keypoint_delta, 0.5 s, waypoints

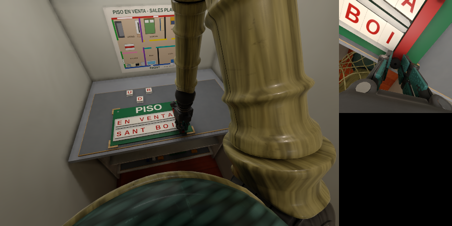R 69 594 432, 1 100 0, 89 -1 46, 25. Head -25 48. Camera 650, 0 74 67, 100 0 0

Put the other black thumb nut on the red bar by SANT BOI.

R500501498498500528495501473
